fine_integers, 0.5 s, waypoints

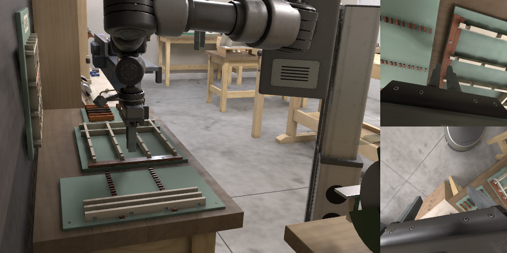R 400 -382 264, 0 0 -100, 0 100 0, 110. L 455 272 56, 0 0 -100, 51 -86 1, 15. Camera 101 1230 437, 19 -93 -30, -98 -21 4
40007,-38174,26418,-7,-31412,-12,11000,45454,27223,5600,30228,8339,39,1505

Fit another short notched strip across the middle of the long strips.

39995,-38194,26406,-30,-31413,-4,11000,36171,45277,4791,30268,8352,11,1505
